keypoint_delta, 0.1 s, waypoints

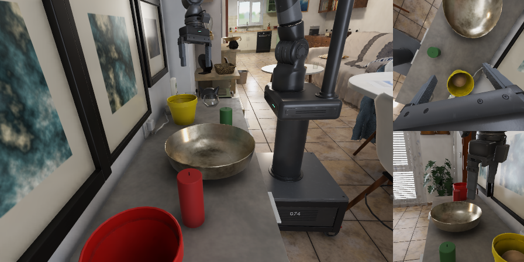R -7 115 831, 0 97 -24, -75 -16 -64, 110. Camera 1123, -3 43 90, 100 6 0

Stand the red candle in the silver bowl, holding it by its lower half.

R517507475504500462486487490
